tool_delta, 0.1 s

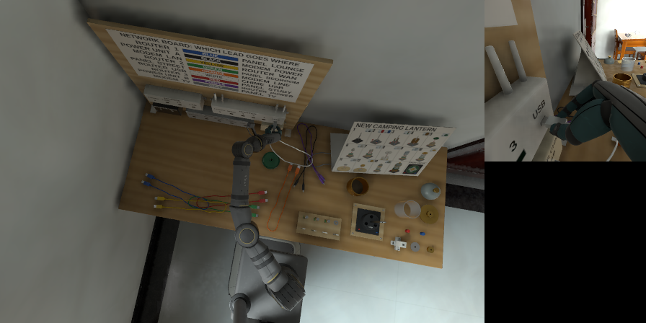R 151 1150 371, 17 65 74, 97 0 -22, 3, tips 13 28 104, 13 49 105, 5 38 53. Base. Camera 1356, 1 98 19, 100 -1 0

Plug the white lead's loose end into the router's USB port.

R502500504500500500497t506529485i507470483m500500500 B500500500
